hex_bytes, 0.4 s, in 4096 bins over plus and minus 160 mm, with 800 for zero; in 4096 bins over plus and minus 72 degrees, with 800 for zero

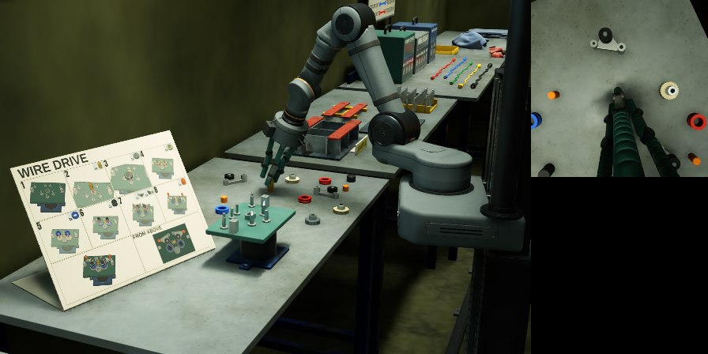R 15 656 2041, -32 92 23, 13 -20 97, 28. Base. Camera 699, 0 31 95, 100 -1 0

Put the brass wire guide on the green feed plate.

7F67F980B7FD804801C77800800800
